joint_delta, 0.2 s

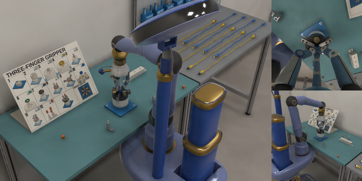R joints 25 -17 19 123 6 72 52, 326 -4 120, 1 0 -100, 50 -86 0, 0, tips 0 -4 146, 5 4 146, -6 4 146. Torso joints 390. Base. Camera -679 967 1170, 54 -58 -61, -73 -68 1

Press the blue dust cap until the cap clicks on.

R499501500500499503502530t500521487i474483479m526485480 T499 B500500500
